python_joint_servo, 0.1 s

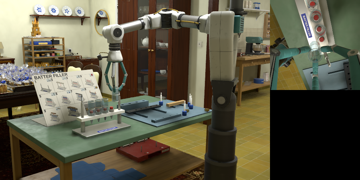R joints 100 24 -108 82 -80 77 -55, 558 -30 212, 0 -1 -100, 35 -94 1, 30, tips 0 -21 199, 18 11 199, -19 12 199. Torso joints 460. Base. Camera -200 1322 507, 42 -89 -19, -90 -43 0
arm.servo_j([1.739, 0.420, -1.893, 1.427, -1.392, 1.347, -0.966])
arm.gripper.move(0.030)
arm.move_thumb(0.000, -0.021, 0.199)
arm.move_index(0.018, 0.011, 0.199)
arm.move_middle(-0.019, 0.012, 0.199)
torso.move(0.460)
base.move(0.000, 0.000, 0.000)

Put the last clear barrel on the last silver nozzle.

arm.servo_j([1.698, 0.404, -1.896, 1.328, -1.402, 1.325, -1.037])
arm.gripper.move(0.016)
arm.move_thumb(0.000, -0.012, 0.197)
arm.move_index(0.005, 0.004, 0.194)
arm.move_middle(-0.005, 0.004, 0.195)
